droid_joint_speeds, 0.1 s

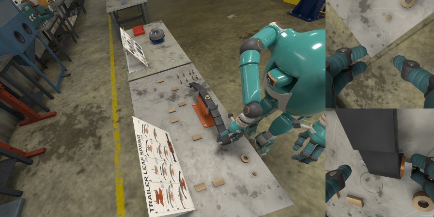R joints 132 2 -117 62 -71 54 84, 530 170 81, 37 0 -93, -93 1 -37, 78, tips 0 -47 145, 12 48 147, -12 49 146. L joints 90 111 -54 132 -81 86 -86, 386 372 255, 28 13 -95, -64 -71 -29, 35, tips 0 27 146, 12 -25 147, -12 -25 147. Torso joints 442. Base. Camera 840 476 864, -4 -64 -77, -95 26 -17

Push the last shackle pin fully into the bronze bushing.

[0.08, 0.04, -0.04, 0.26, -0.07, -0.09, 0.22, 0.38, 0.000, -0.009, 0.000, 0.000, 0.021, 0.005, 0.000, 0.026, 0.005, 0.00, 0.01, 0.00, 0.02, 0.01, 0.00, 0.01, 0.72, 0.000, 0.000, 0.000, 0.000, 0.000, 0.000, 0.000, 0.000, 0.000, 0.000, 0.000, 0.000, 0.00]
